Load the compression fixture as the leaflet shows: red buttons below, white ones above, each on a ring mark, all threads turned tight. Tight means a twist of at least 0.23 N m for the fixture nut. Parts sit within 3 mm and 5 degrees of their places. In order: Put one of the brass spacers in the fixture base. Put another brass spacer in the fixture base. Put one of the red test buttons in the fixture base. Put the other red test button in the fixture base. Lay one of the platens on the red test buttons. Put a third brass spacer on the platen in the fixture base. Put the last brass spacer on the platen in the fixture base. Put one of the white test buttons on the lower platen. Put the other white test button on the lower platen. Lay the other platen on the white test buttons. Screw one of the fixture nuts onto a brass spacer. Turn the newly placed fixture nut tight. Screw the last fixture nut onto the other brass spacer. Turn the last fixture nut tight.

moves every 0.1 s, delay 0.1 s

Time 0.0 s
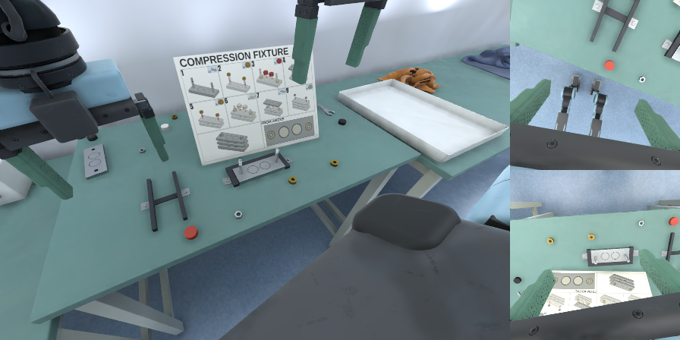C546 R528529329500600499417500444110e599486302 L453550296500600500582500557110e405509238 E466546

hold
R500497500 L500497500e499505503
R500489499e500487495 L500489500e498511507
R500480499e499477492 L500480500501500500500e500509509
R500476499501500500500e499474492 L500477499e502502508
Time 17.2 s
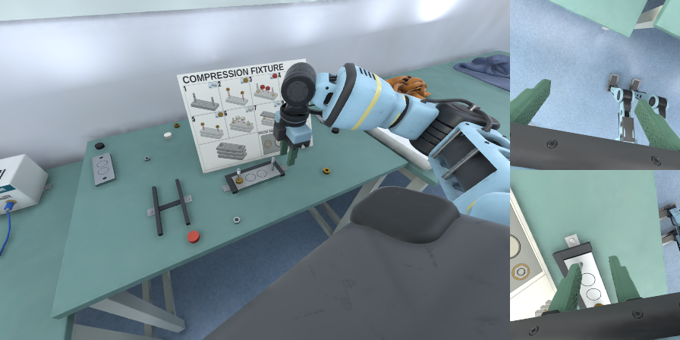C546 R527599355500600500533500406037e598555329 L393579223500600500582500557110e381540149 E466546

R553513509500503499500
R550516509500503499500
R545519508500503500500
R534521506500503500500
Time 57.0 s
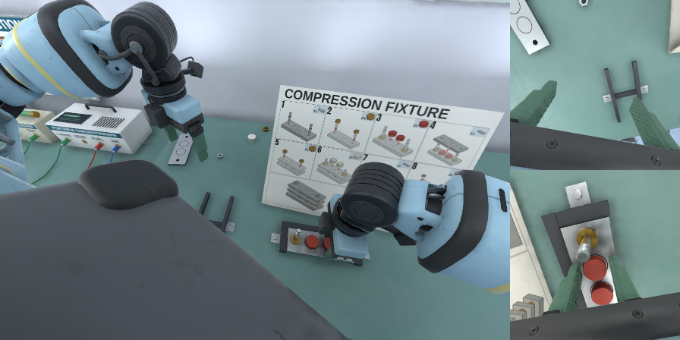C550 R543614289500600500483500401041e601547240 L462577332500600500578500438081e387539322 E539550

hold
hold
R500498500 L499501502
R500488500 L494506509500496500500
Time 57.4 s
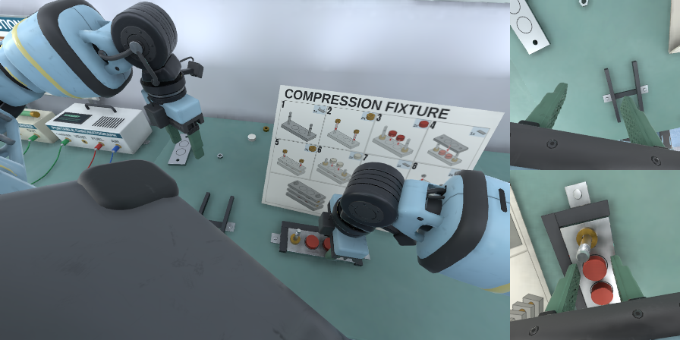C550 R543614289500600500483500401041e601547240 L462577332500600500579500438070e387539322 E539550

R501475499 L489513519500492500500
R502462497 L482520530500487500500
R506456493e507473492 L478525538500483500500
R517465480e517477479 L476528541500482500500
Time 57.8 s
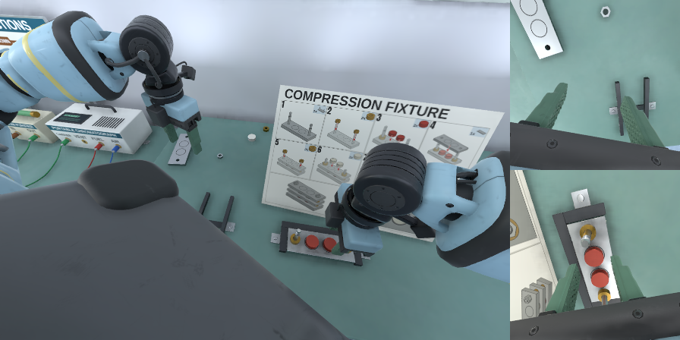C550 R544599288500600500483500401041e603538238 L454586344500600499589500454070e383541318 E539550

R529480467e527487465 L476528541501482500500
R535488461 L476527540501481500500
R535490460 L476527540501481500500
R535490461 L478528538501483500500
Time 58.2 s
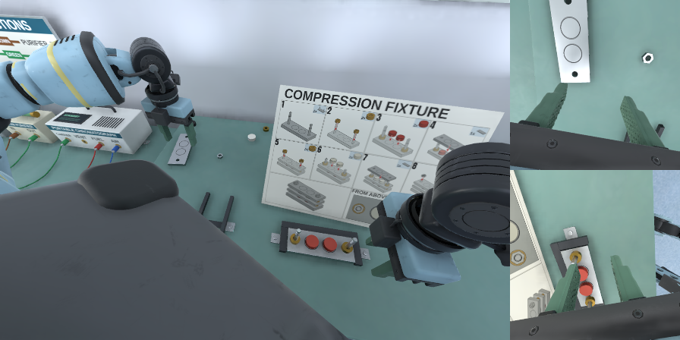C550 R558592272500600501483501401041e615534221 L443598362500600500598500480070e381542317 E539550

R535491460 L481528534501484500500
R535491460e518494444 L487524523501488500500
R535490460e514495442 L494519511501494500500
R535490460e509500442 L498510504500498500500
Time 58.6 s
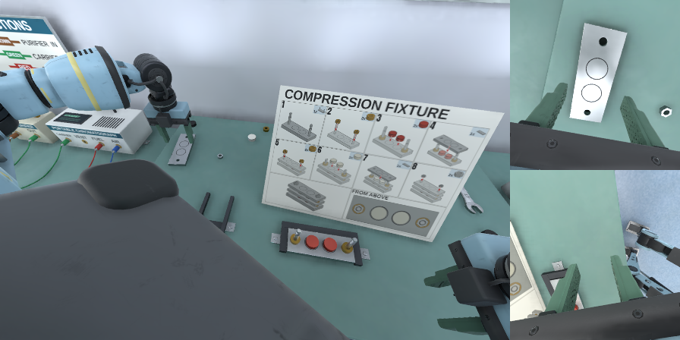C550 R573588255499600501483501401041e624533196 L438609372500600500600500497070e383543318 E539550

R535491460e505502440 L500503501500499500500
R535490460
R535490459
R535490460
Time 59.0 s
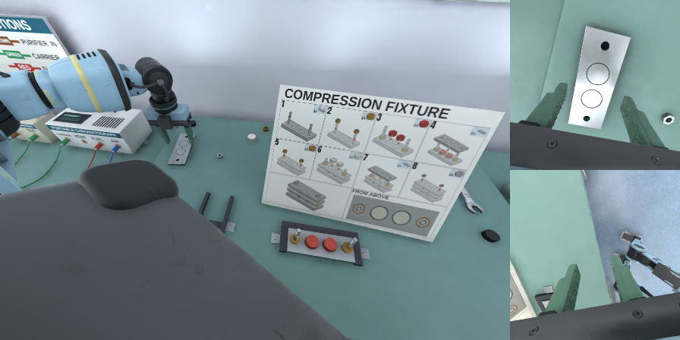C550 R588583237499600501483501401041e624534169 L437609372500600500600500498070e383543318 E539550

R535491461
R533491462
R530491466499500499500
R523493474
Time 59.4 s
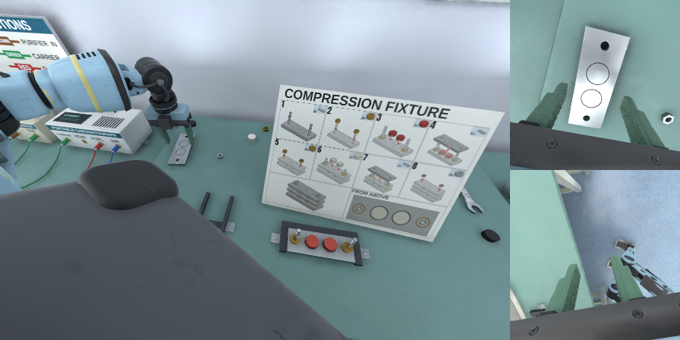C550 R603579221500600501483501401041e617538146 L437609372500600500600500498070e383543319 E539550

R515496483
R507498492
hold
R501500500
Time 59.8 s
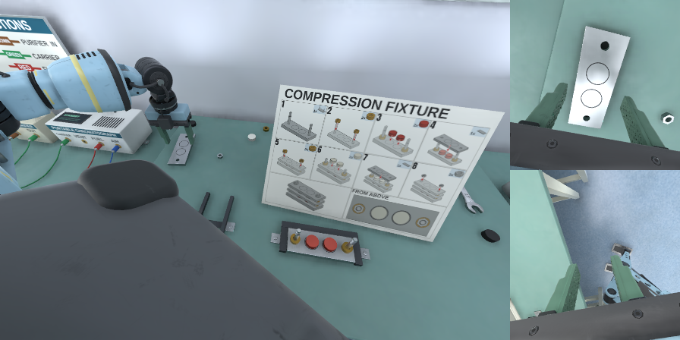C550 R607578216500600501484501401041e615539141 L437609372500600500600500498070e383543318 E539550

hold
L500501500
L500505501
L499511501
L499515501
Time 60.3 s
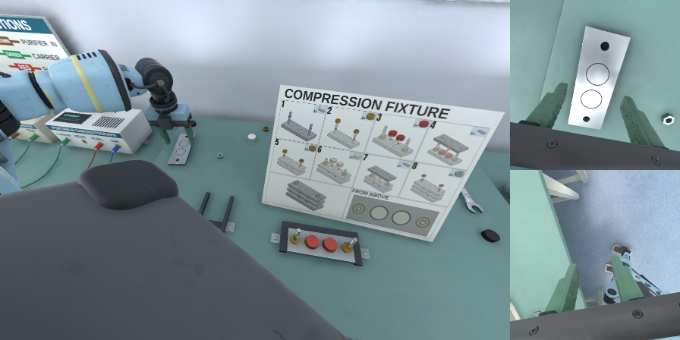C550 R607578216500600500483501401041e615539141 L437611373500600500600500498070e384543319 E539550

L500516501
L500513500
L500509500
L500505500
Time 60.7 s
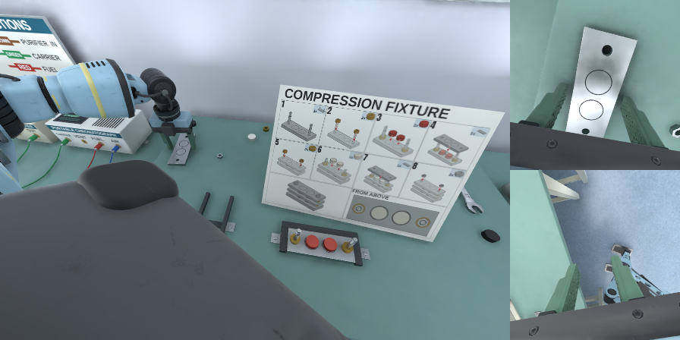C550 R607578216500600500483500401041e615539141 L437617373500600500600500498070e384544319 E539550

hold
hold
L500500500500500500460
L500500500500500500460
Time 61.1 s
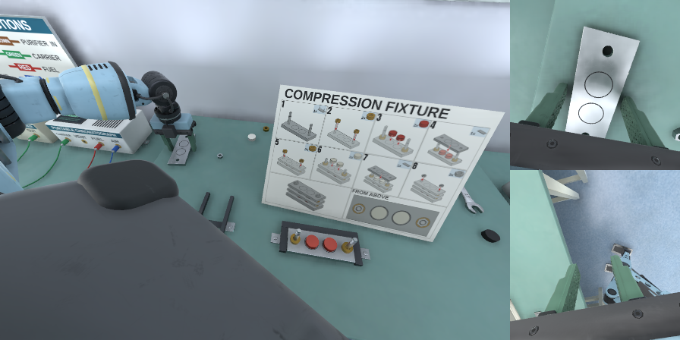C550 R607578216500600500483501401041e615539141 L437618373500600500600500498063e385544320 E539550

L500500500500500500460
L500500500500500500490
L500498500500500500490
L500488500500500500490
L501476497
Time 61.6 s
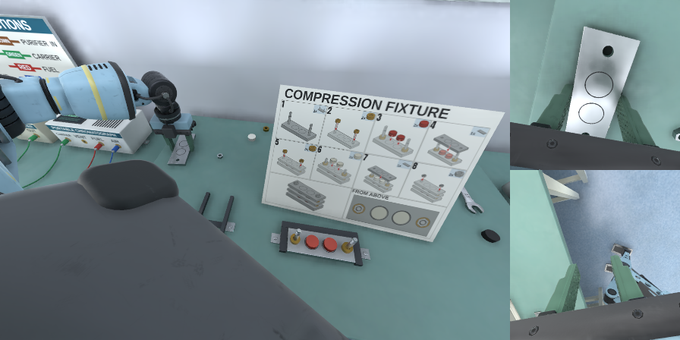C550 R607578216500600500483500401041e615539141 L437617372500600500600500498055e384544319 E539550

L508467486500497500500
L515465473500494500500
L520474462500491500500
L523487455500490500500
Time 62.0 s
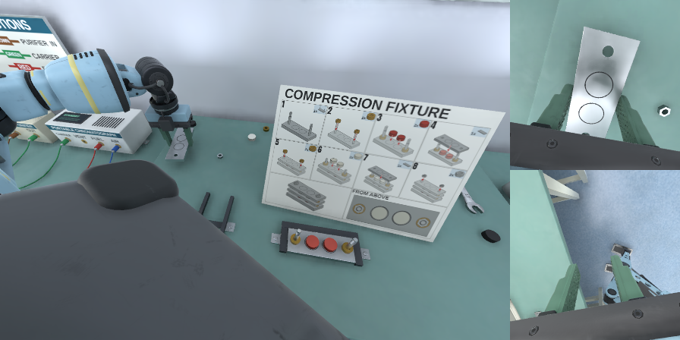C550 R607578216500600500483500401041e615539141 L442604365500600500600500504055e381542316 E539550

L525493453500489500500
L525494453500489499500
L525494452499489499500
L525493452499489500500
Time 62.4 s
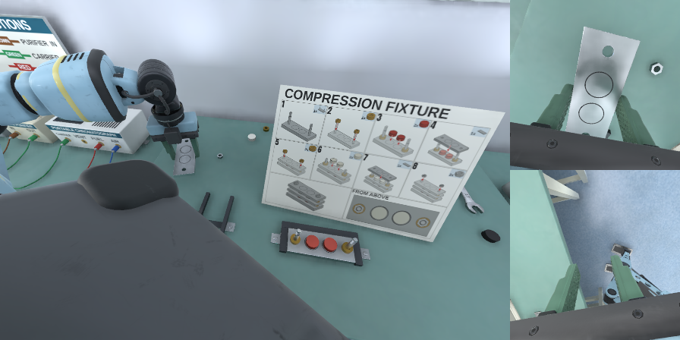C550 R607578216500600500483500401041e615539141 L452602344500600501598500521055e381542316 E539550

L526493453500489500500
L528494454500489500500
Re500501500 L533494458499489500500e529499526
L538493464499489499500e540498531
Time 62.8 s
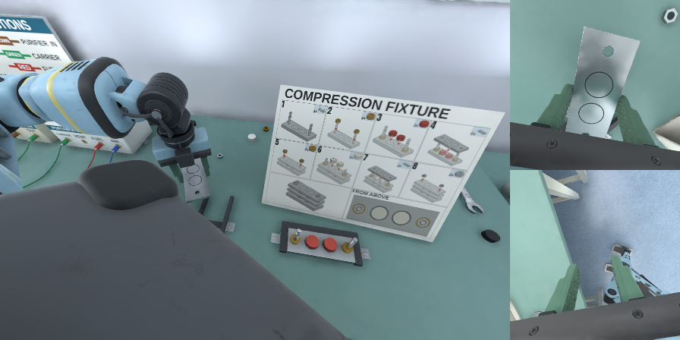C550 R607578216500600500483501401041e615539141 L464600324500600501593500537055e389543324 E539550

R500501500 L544492470500489499500e550497535
Re500498500 L547494474499489500500e560498535
L548493478499490500500e564497529
L549494479500491500500e565497524
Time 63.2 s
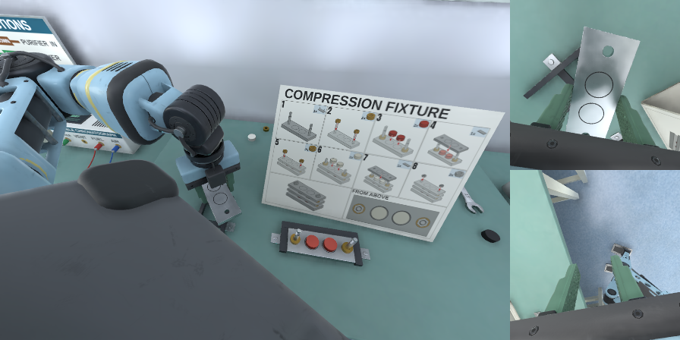C550 R607578216500600500483500401041e615539141 L483598312500600500585500552055e414542338 E539550

L549495479500494500500e567498517
L549495479500497499500e564498510
L549496480500499499500e562498504
L549498480e560498500
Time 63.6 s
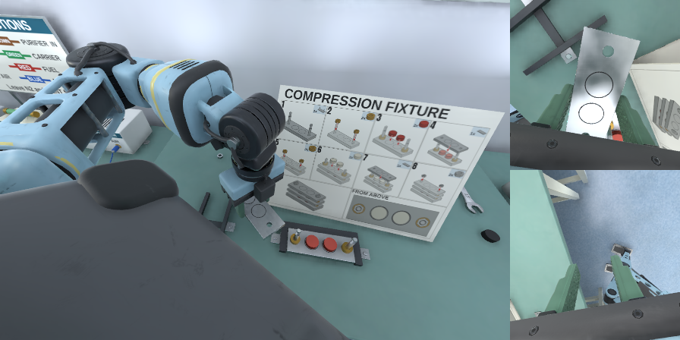C550 R607578217500600500483500401041e615539141 L505596303500600500581500559055e443542343 E539550

L549498479e559499495
L549497479e556499491
L547497481e552498487
L542498483e543499487
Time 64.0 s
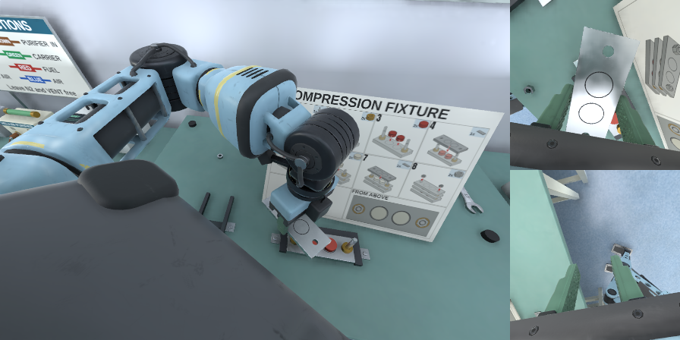C550 R607578216500600500483500401041e615539141 L524596295500600500581500559055e462541341 E539550

L530501488e530500489
L517504493e517502493
L508503498e507502497
Le502501499
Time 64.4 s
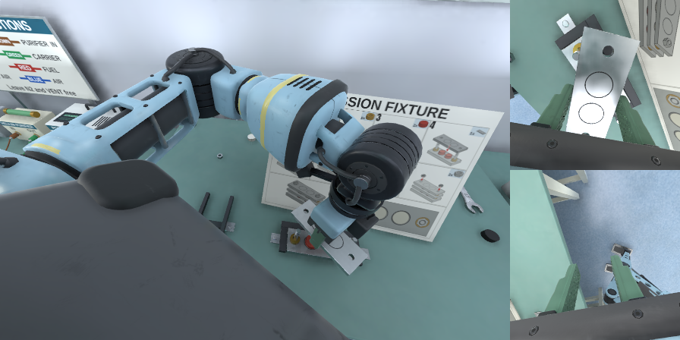C550 R607578216500600500483500401041e615539141 L537598289500600500581500559055e477542336 E539550

hold
L500498500
hold
hold
L500498500500496500500
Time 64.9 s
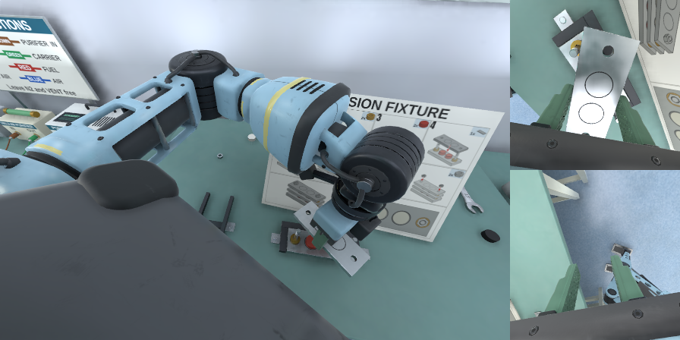C550 R607578216500600500483500401041e615539141 L538598289500600500581500559055e477542336 E539550

L500498500500478500500
L500498500500459500500
L500498500500451500500
L500498500500453500500e500498500
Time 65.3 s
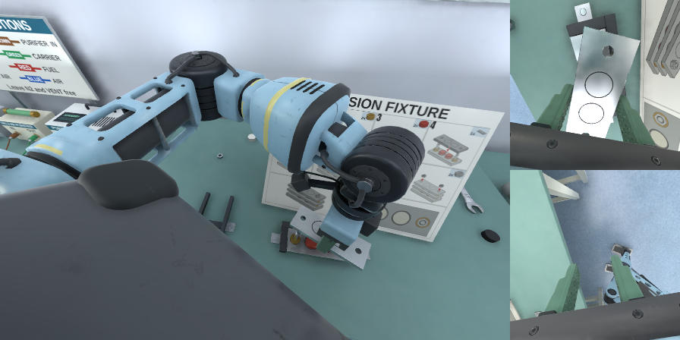C550 R607578216500600500483500401041e615539141 L538598290500600500542500591055e477543336 E539550

L500499501500471500500
L501501502500490500500
L501502503500498500500
L501502502
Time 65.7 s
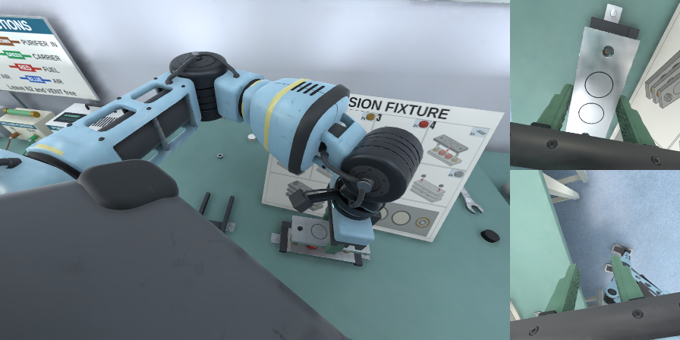C550 R607578216500600500483500401041e615539141 L538599290500600500516500599055e477543336 E539550

L500502501
L500502500
L500502500
L500502500
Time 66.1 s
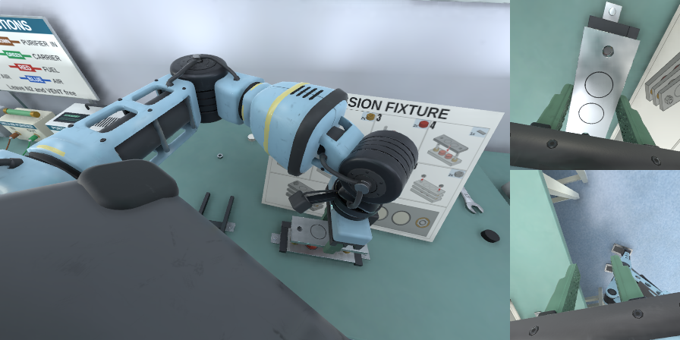C550 R607578216500600500483500401041e615539141 L538601291500600500516500599055e476544336 E539550

L500503500
L500503500
L500503500
L500502499
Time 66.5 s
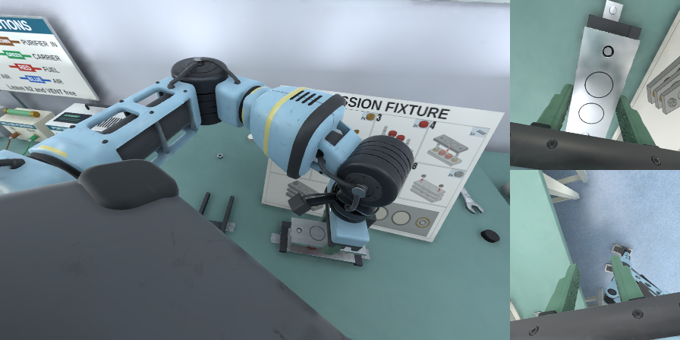C550 R607578216500600500483500401041e615539141 L538603291500600500516500599055e476545336 E539550

L500502499
L500503500
L499502500
L499500500
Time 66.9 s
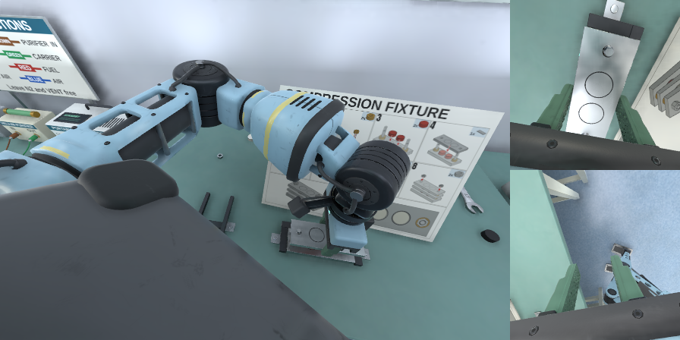C550 R607578216500600500483500401041e615539141 L538605291500600500516500599055e476546336 E539550

L500499500
L500500500
hold
L500499500
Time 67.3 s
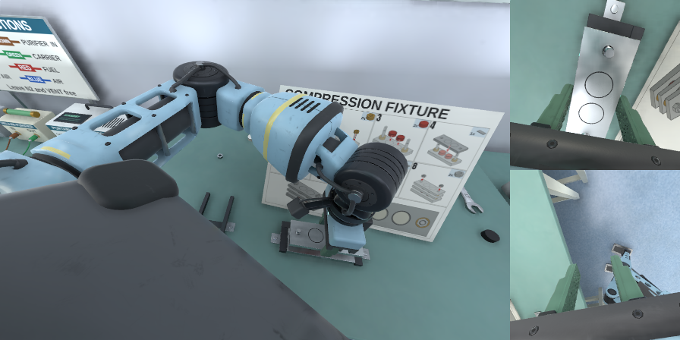C550 R607578216500600500483500401041e615539141 L538606291500600500516500599055e476547336 E539550

L500499500
L500500500
L500501500
L500502500
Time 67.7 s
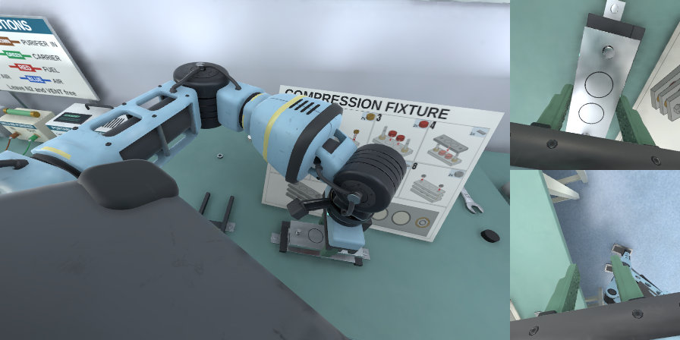C550 R607578216500600500483500401041e615539141 L538607291500600500516500599055e476547336 E539550

L500503499
L500503499
L500503500
L500503500
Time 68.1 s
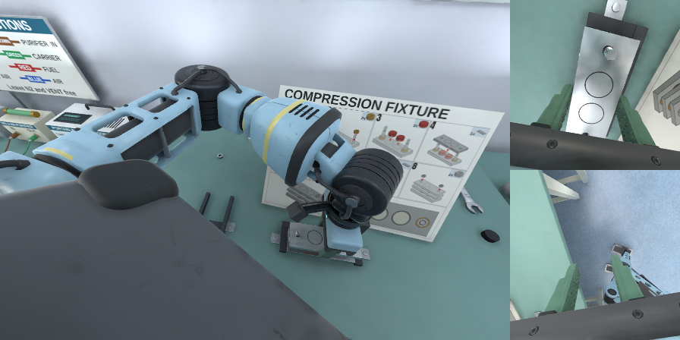C550 R607578216500600500483500401041e615539141 L538609291500600500516500599055e476549336 E539550

L500503500
L500503500
L500503500
L500502500
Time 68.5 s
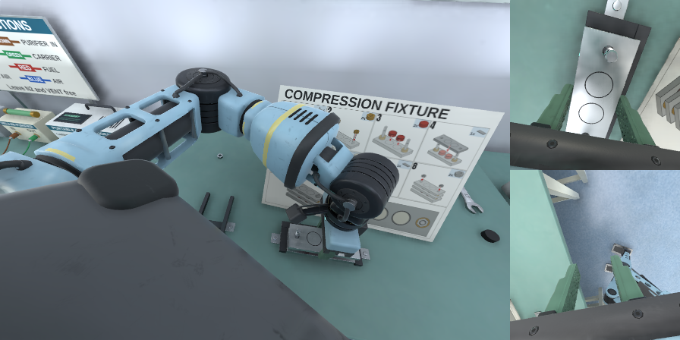C550 R607578216500600500483500401041e615539141 L538611291500600500516500599055e476550336 E539550

hold
hold
L500501500500500500512
hold
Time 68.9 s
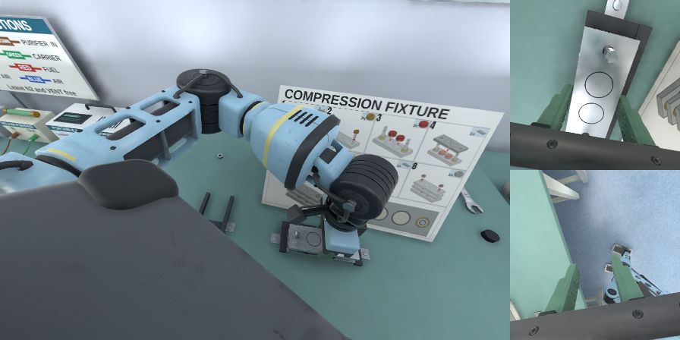C550 R607578216500600500483500401041e615539141 L538611291500600500516500599058e477550336 E539550

hold
hold
L499494500
L499481500
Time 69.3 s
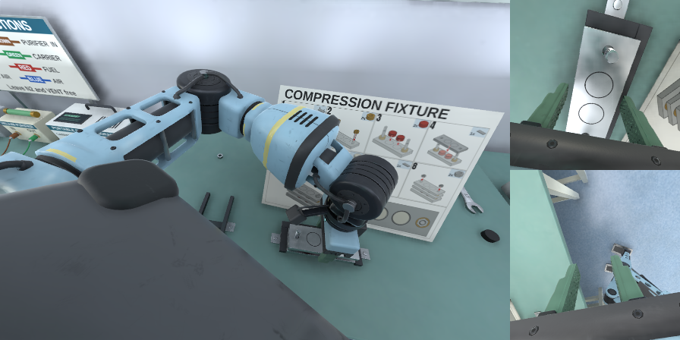C550 R607578216500600500483500401041e615539141 L538610291500600500516500599067e476550336 E539550

L495470502e496480503
L486465506
L473471513
L460486520
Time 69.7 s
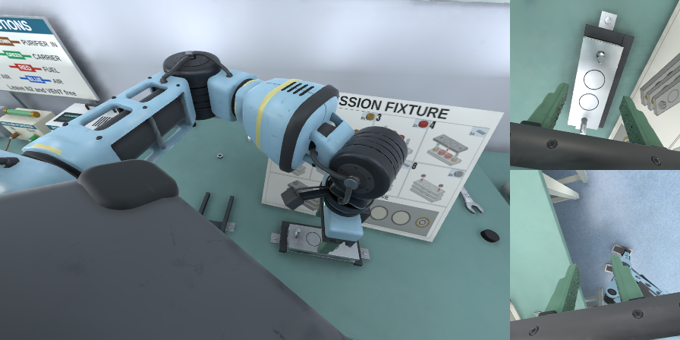C550 R607578216500600501483501401041e615539141 L532597294500600501516499599067e470542339 E539550

L452497524
L450501524
L450502524
L451502524e436499501
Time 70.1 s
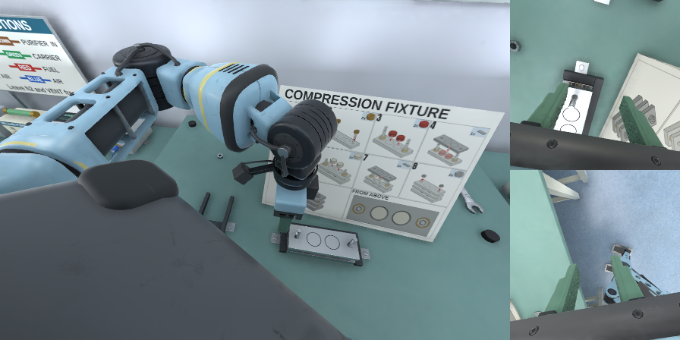C550 R607578216500600501483501401041e615539141 L513596303500600500516500599067e451542343 E539550

L451503524e437498495
L451503524e434500490
L451503524e434501484
L451503524e435500478
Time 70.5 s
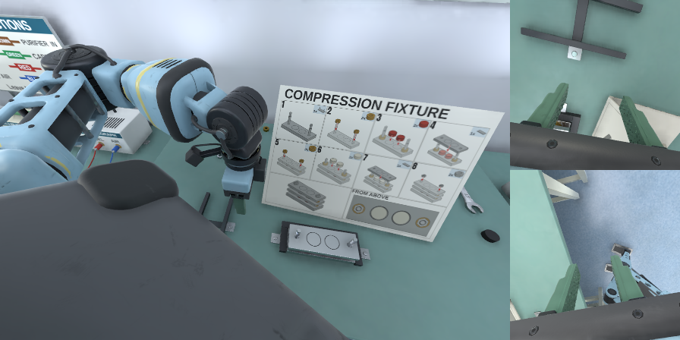C550 R607578216500600501483501401041e615539141 L489598315500600500516500599067e415542339 E539550

L451503524
L451502524
L451502525
L451503525
